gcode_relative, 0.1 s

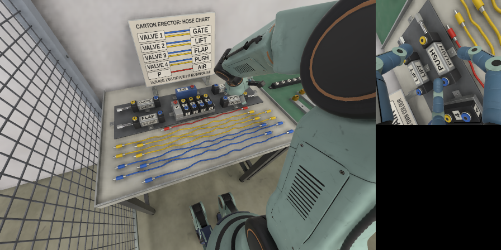R 467 -199 128, 25 -58 -78, -26 73 -63, 71, tips 0 -50 147, 35 20 147, -34 20 147. Base. Head -17 53. Camera 52 188 553, 58 -18 -80, -29 -96 0

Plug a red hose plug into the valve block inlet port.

G91 G1 X1.3 Y-10.1 Z-18.5 A-1.8 B-0.5 C0.7 S48.4
M100 (thumb) 0.0 5.5 0.0
M100 (index) -2.9 -1.7 0.0
M100 (middle) 3.1 -1.7 0.1
